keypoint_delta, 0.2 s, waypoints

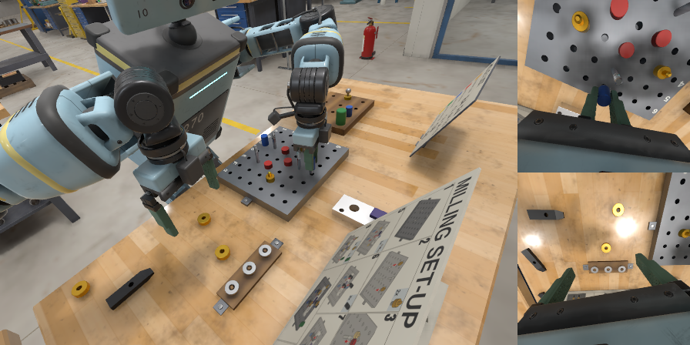R -171 337 319, 0 100 0, 50 0 87, 110. L 73 438 522, 0 100 1, 45 -1 89, 21. Base. Camera 508, -10 65 75, 99 15 0

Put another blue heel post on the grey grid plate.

R500500500 L500500501495501490505500510 B500500500
